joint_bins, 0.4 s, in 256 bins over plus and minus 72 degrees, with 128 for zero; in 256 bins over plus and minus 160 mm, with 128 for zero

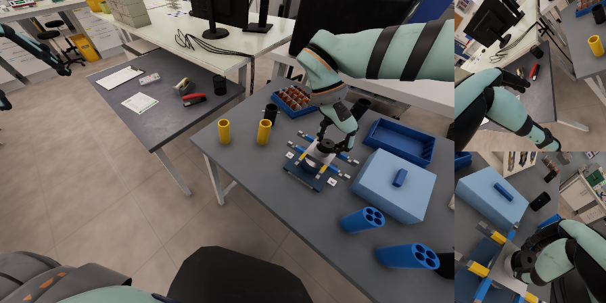R joints 120 43 -102 85 -114 142 -46, 484 -147 124, 0 0 -100, -64 -77 0, 26, tips 11 20 104, 20 56 105, 4 61 106. L joints -26 95 92 120 150 -126 79, 320 388 324, 0 0 -100, -100 0 0, 81, tips 13 10 103, 18 -89 104, 3 -90 105. Torso joints 182. Base. Camera 179 22 439, 56 20 -80, 26 -96 -6

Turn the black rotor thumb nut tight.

137 131 123 151 117 107 100 116 129 123 128 127 134 128 127 132 128 128 129 127 128 127 129 128 255 128 128 128 128 128 128 128 128 128 128 128 128 128
